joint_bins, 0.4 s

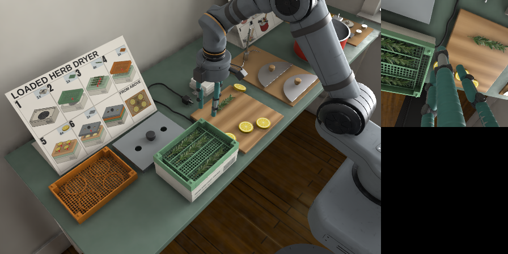R joints 11 -17 32 101 -13 55 -71, 586 15 141, -1 2 -100, 88 -48 -1, 47. Torso joints 769. Base. Camera 104 610 888, 46 -48 -74, -72 -69 0

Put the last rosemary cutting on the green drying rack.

141 149 157 107 130 118 155 94 128 128 128 128
